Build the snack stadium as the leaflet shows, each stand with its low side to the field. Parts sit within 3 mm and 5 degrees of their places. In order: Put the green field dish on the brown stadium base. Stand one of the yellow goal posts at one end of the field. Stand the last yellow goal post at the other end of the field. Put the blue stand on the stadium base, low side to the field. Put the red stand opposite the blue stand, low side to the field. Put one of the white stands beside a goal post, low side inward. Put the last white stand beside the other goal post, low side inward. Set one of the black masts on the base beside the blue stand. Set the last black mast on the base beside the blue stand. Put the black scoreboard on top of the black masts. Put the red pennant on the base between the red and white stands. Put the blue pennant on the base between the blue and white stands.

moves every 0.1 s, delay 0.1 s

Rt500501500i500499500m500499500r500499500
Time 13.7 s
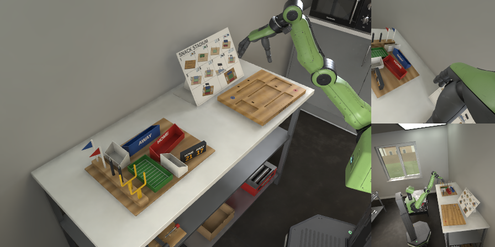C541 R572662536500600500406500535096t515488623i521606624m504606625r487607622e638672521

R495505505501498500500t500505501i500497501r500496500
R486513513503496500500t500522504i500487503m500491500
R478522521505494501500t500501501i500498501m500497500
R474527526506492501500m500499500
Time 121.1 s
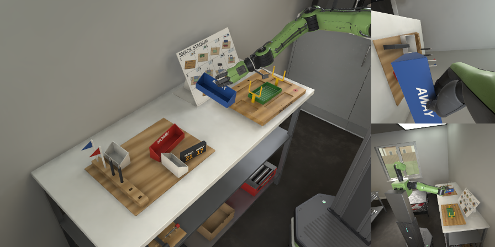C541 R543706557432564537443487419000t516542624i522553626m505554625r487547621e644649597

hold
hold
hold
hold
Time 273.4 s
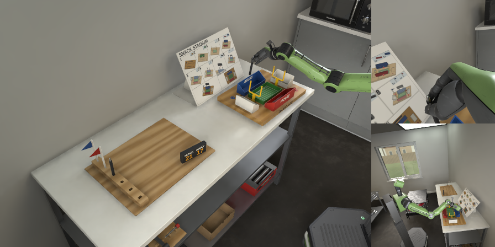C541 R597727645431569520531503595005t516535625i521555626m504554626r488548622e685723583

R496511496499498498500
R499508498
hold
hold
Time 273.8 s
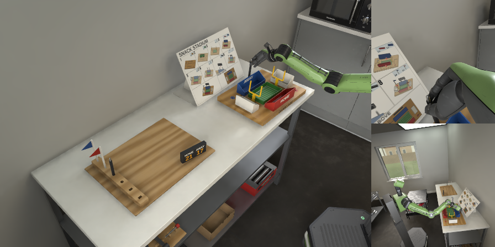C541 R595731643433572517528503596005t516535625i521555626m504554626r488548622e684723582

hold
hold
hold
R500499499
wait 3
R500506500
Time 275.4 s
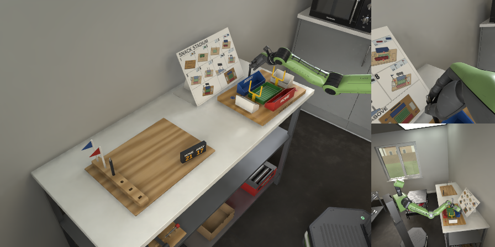C541 R595736643433572516527503596005t516535625i521555626m504554626r488548622e684725581

hold
R500500499
Rt501513496m499500500
hold
hold
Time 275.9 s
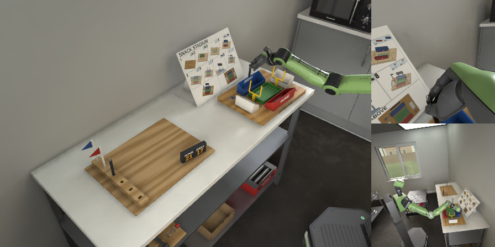C541 R595736643433572516527503596005t515535625i521555626m504555626r488548622e684725581

R500501500
R500503500
R500505500501499500500
R500506500
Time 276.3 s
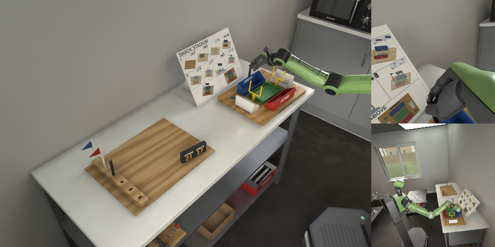C541 R595737643433572516527503596005t515535625i520555626m503555626r488548622e685725581

R500506500
R500506500
R500505500
hold
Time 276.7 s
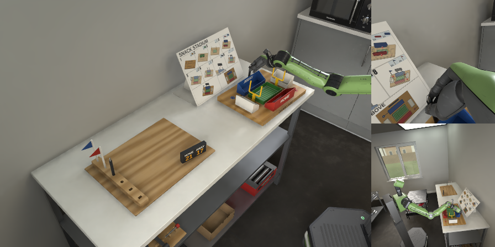C541 R595740643433572516526503597005t515535625i520555626m503555626r488548622e685726581

hold
Rt502510497i500491497
Rt501503499i500497499
Rt500499500i500501500m500501500r500501500
Rt500498500i499502500m500503500r500503500
Rt500497500i499503500m500504500r500504500
Rt500496500i500504500m500505500r500505500
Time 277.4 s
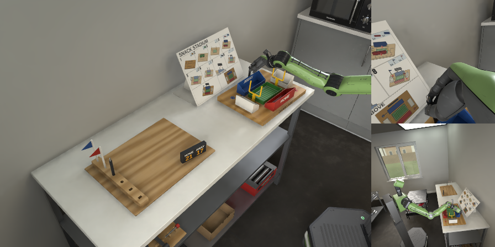C541 R595740643433572516526503597010t515532625i520558626m503557626r488550622e686726581

Rt500494500i500508500m500509500r500513500
Rt500497500m500507500r500510500
Ri500504500r500510500
Ri501501500m501501500
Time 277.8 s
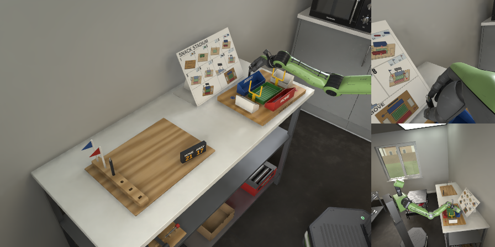C541 R595740643433572516526503597023t515528625i520565626m503565626r488562621e686726581

Ri501500500
Ri500500499
R501499499i500500499
R504495498
R508491498501502499500
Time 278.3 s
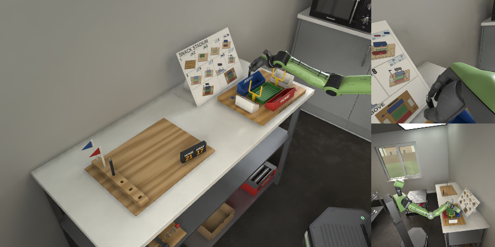C541 R595740643433572516526503597023t515528625i521565625m504566626r488565622e686726581

R512486497502502499500
R514482496502502498500
R511472497502502498500
R507463498501502499500
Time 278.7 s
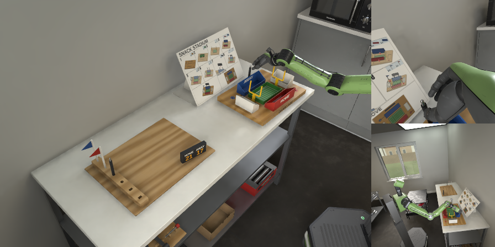C541 R599734642434573520529500596023t515528625i521565625m504566626r488565622e689726583

R504461499501501500500
R502465500501501500500
R502479501
hold
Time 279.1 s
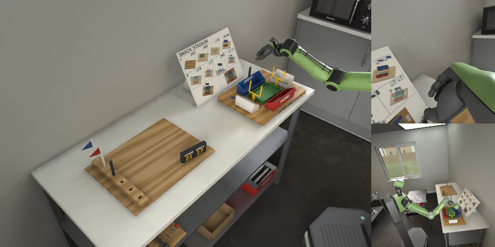C541 R602719642435573523531498595023t515528625i521565625m504566626r488565622e687721585

R500500500
hold
hold
hold
B502500503
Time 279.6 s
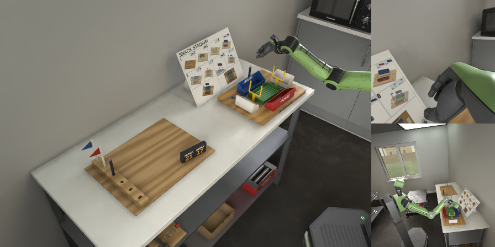C541 R602717642435573523531498595023t515528625i521565625m504566626r488565622e686720585

B508500510
B517500521
R496501498 B527501529
B535501535
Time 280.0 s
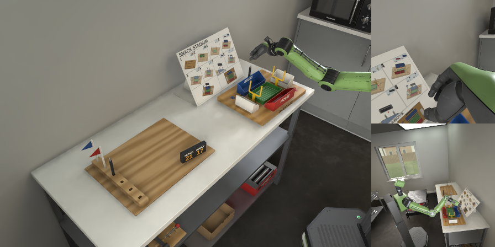C541 R588717634434573519525498597023t515528625i521565625m504566626r488565622e678720583

B542501542
B548501551
R499500499 B553502561
B557502568
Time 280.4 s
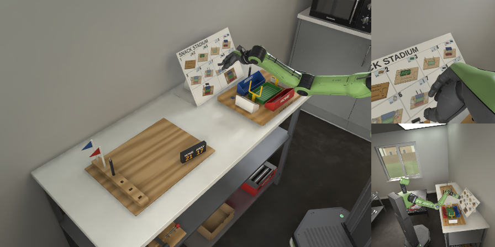C541 R546717608432573508510498600023t515528625i521565625m504566626r488565622e646720573

R498500497 B560502573
R500499498500500500500 B562503575
B562503579
R500499498 B560503578
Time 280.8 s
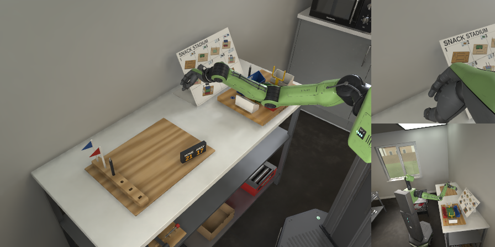C541 R495717561432573492487498599023t515528625i521565625m504566626r488565622e601720549

B557503575
B554503571
B550502565
R501499500 B543502556
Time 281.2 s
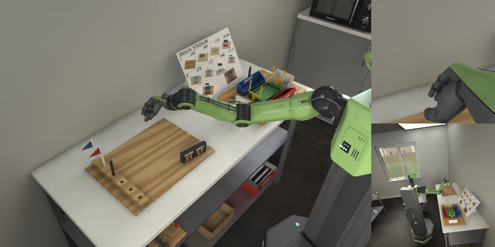C541 R458717506435573478466498594023t515528625i521565625m504566626r488565622e564720517

B535501547
R502498502 B528501537
B519500525
R501499502500500500500 B510500515
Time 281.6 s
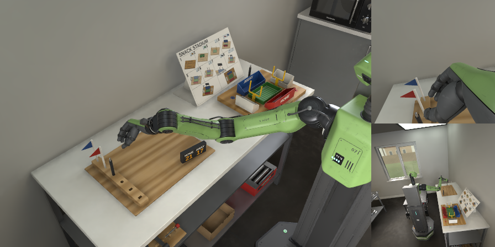C541 R442718471438573470455498589023t515528625i521565625m504566626r488565622e544720492

R501499503
hold
hold
hold
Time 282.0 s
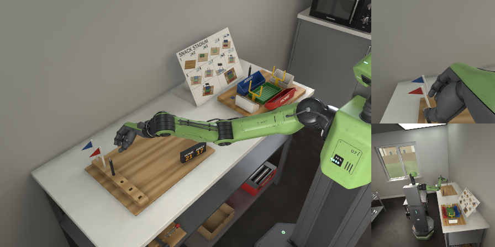C541 R441717468439573470454498589023t515528625i521565625m504566626r488565622e541720488

hold
hold
R501499500
hold
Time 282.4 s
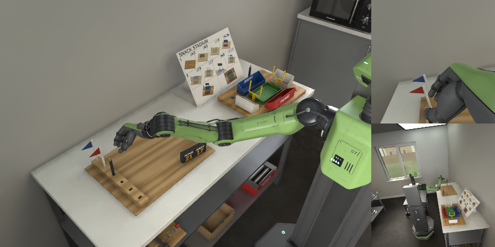C541 R441717467439573469453498588023t515528625i521565625m504566626r488565622e541720488

hold
hold
R497509502499501502500
R495519505498501504500
R493527508498501505500
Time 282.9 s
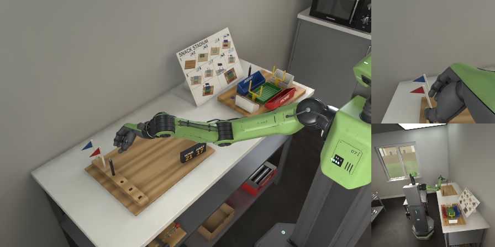C541 R441718467438572469454498589023t515528625i521565625m504566626r488565622e541721488

R493529509497501506500
R495527508497500505500
R497521507497500504500
R499512504
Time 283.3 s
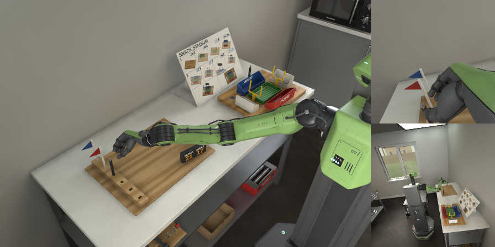C541 R438730470433566467455498589023t515528625i521565625m504566626r488565622e545725493

hold
hold
hold
R495503498500499500500
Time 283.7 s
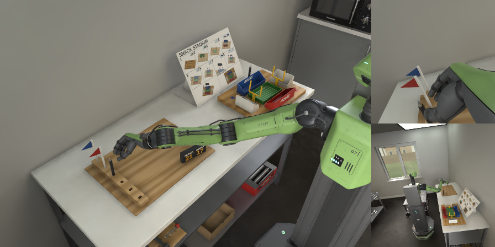C541 R437733471431564466455499589023t515528625i521565625m504566626r488565622e546726494

R490507497500497500500
R489510495500496500500
R490510494499497500500
R490510494499497500500
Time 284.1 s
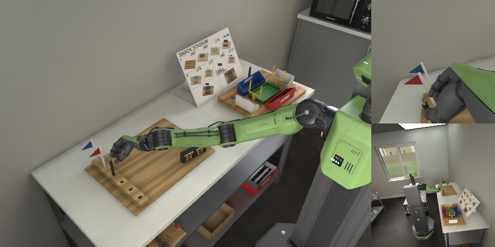C541 R433736470433564463451499587023t515528625i521565625m504566626r488565622e545726492

R491509495500497500500
R494505496500498500500
hold
hold
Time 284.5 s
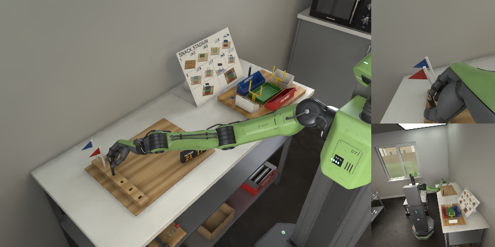C541 R430739467434564460448500586023t515528625i521565625m504566626r488565622e544726488

R501500501
Rt500506499i500496500m500495499r500496500
Rt500507499r500495500
Rt500506500i500496500m500495500r500495500
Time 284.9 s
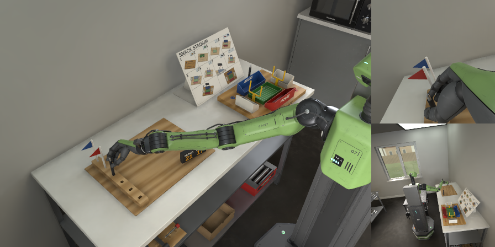C541 R430739468434564460448500586018t515531624i521564625m504563625r488563622e544726488

Rt500504500i500495500m500496500r500495500
Rt500503500m500496500r500495500
Rt500504500i500495500m500495500r500495500
Rt500499500i500498500m500498500r500495500
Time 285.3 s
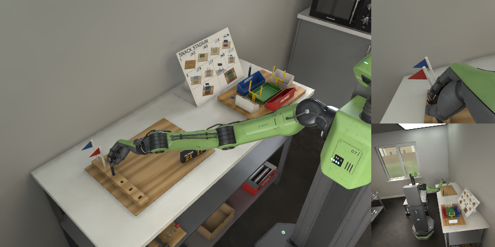C541 R430739468434564461448500586009t515535625i521559626m504558625r488557622e544726488

Rt500505498i500498499m500500499r500497500
Rt501510497i500496498m500499499
Rt501513496i499495498m500498499
R500499499i499494498m500497499
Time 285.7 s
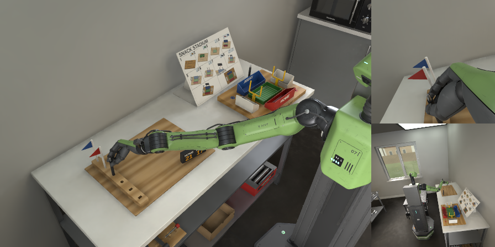C541 R430739468434564461448500586007t515536624i521558625m504558625r488553622e544726488

R500494499i499493498m500496498r500499500
R500489500500501500500
R500485500
R501483498
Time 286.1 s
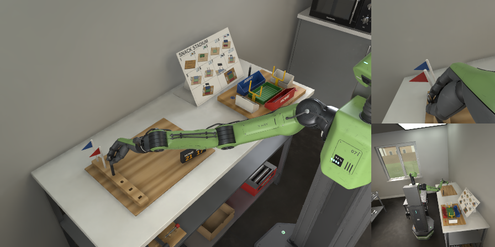C541 R430736468434564461449500586006t515537624i521558625m504558625r488552622e544725488

R502482495
R502481490500499500500
R504484481500497500500
R505489476500496500500
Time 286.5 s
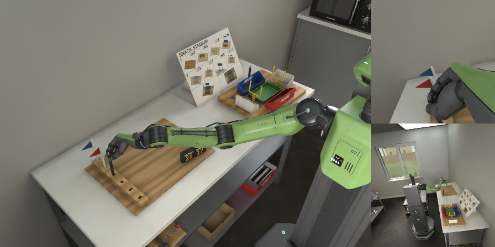C541 R431729465434564461449500586006t515537624i521558625m504558625r488552622e542723487

R504493483500497500500
R501497493
hold
hold
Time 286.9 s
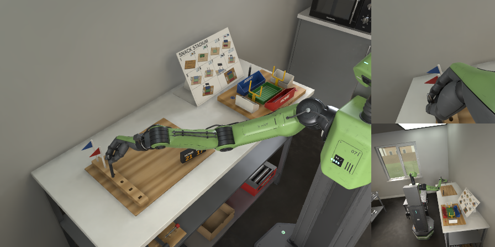C541 R432726459436564458445500584006t515537624i521558626m504558625r488552622e542723484

hold
hold
R505498504501500501500
R508497507502501501500
R506497506
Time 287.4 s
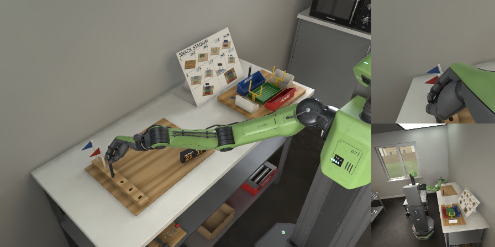C541 R433726459435564459446499584006t515537624i521558626m504558625r488552622e542724485

hold
hold
hold
hold
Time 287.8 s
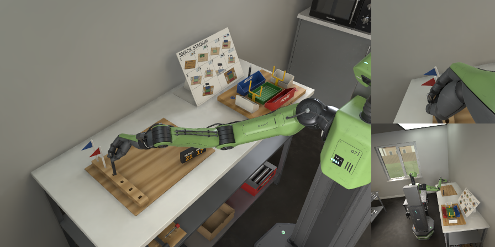C541 R434726461435564460446498584006t515537624i521558626m504558625r488552622e543724486

B495500496
B487500489
R502499501500500500500 B477500480
R503498503 B467501472
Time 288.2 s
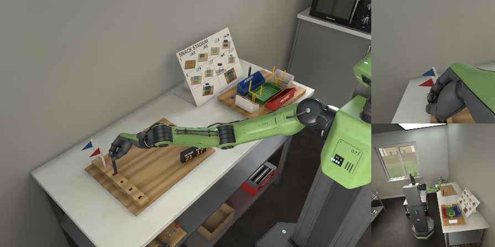C541 R436726464434565461447498585006t515537624i521558625m504558625r488552622e545724489

R502498503 B458501464
B451502459
B445502454
R501499500 B439503449
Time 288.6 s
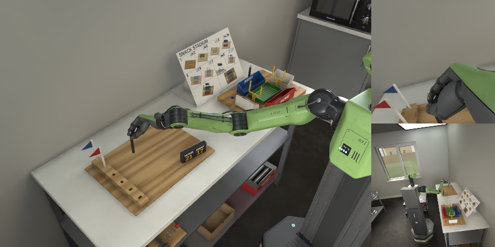C541 R452726497431565468456498590006t515537624i521558626m504558625r488552622e562724510

B435503446
R502499501 B431504444
B430504443
B429504443
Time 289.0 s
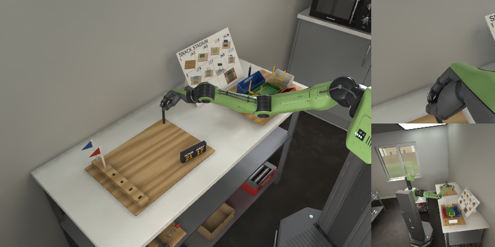C541 R484726545427565479471498596006t515537624i521558625m504558625r488552622e595724540

R501499499500500500500 B430504445
R500499499 B432504446
B437503449
B442503453
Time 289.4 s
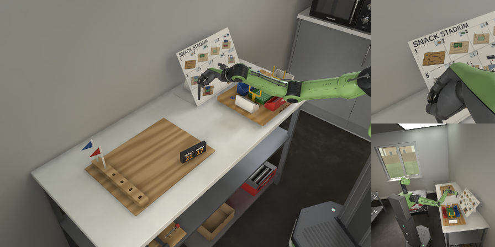C541 R527726590424565492487498599006t515537624i521558625m504558625r488552622e635724567

B449502459
B455502464
R499501498 B463502471
B472501477
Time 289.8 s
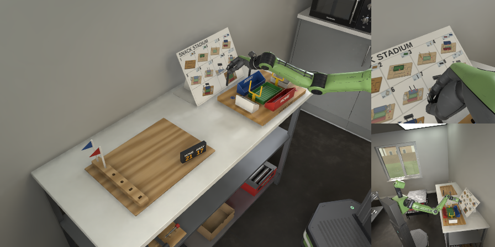C541 R564726619424564502500498600006t515537624i521558625m504558625r488552622e668724582

B483501487
R496501498 B492501495
hold
hold
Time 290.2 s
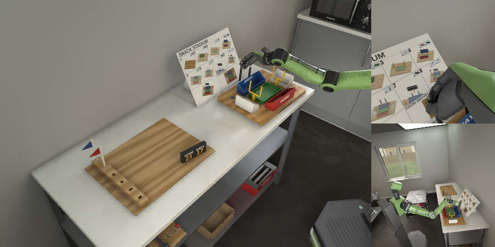C541 R579725628424564505505498600006t515537624i521558625m504558625r488552622e681724586

hold
hold
Rt501509497i500492497
hold
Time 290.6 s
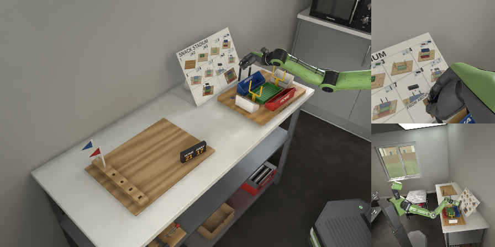C541 R578726628424565505505498600006t515537624i521558625m504558625r488552622e681724586

hold
R500506499501499500500
R500511498
R500509499501499500500
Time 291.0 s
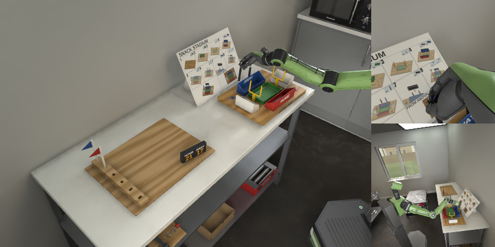C541 R578726628424565505504497600006t515536624i521557625m504558625r488552622e682725586

hold
hold
hold
R500504499498501500500
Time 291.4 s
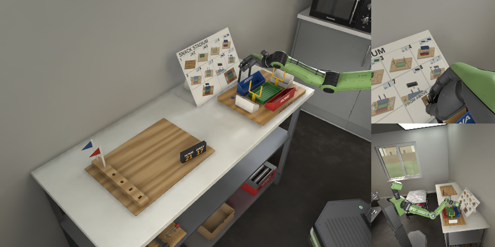C541 R578729628424565504503497600006t515536624i521557625m504558625r488552622e682726586

R500508498497502499500
R500511498
R500510499
R501509500500500500500
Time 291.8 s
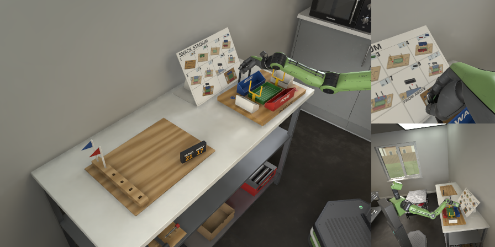C541 R578732627424565504505499600006t515536624i521557625m504558625r488552622e682726585

R500505500
R500504500500500500500
R500503499
R500504499
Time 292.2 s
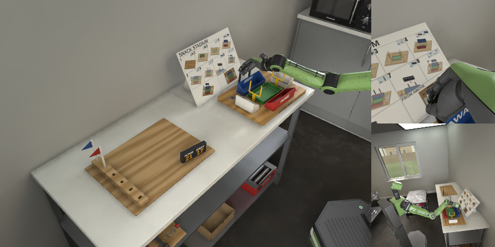C541 R578735627424565503504500600006t515536624i521557625m504558625r488552622e683727585

R500503500
R500502500
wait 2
R500501499
R500503500500499500500
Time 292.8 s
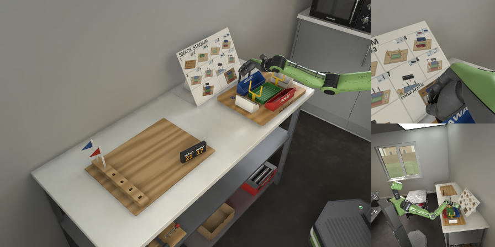C541 R578736627424565503504500600006t515536624i521557625m504558625r488552622e683727585

R500505500
R500505500
R500505500
R500505500
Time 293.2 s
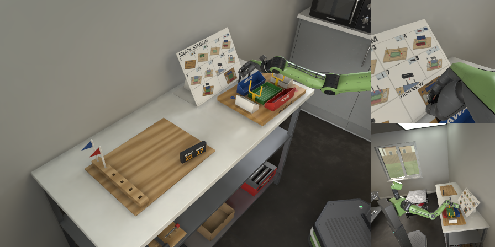C541 R578738627424565503503500600006t515536624i521557625m504558625r488552622e684728585

R500505499
R500503499
hold
hold
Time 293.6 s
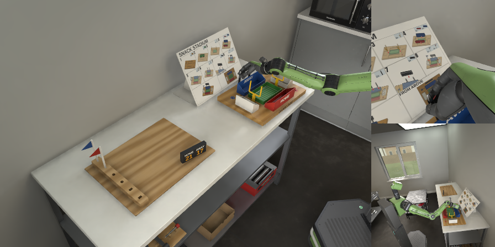C541 R578740627424565502503500600006t515536624i521557625m504558625r488552622e684729585

Rt501508498i500495498m500497499
R500500500t500503500i500498500m500499500
Rt500499500i500501500m500501500r500501500
Rt500498500i500502500m500502500r500503500
Rt500497500i500503500m500504500r500504500
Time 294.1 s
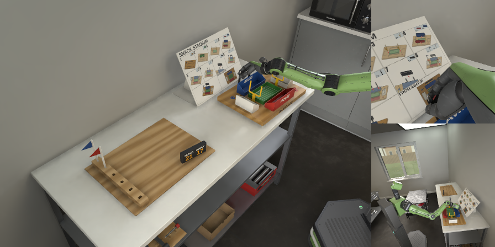C541 R578740627424565502503500600008t514535625i521558626m504558625r488552622e684729585

Rt500496500i500504500m500505500r500505500
Rt500495500i500505500m500505500r500509500
Rr500510500
Rr500507500
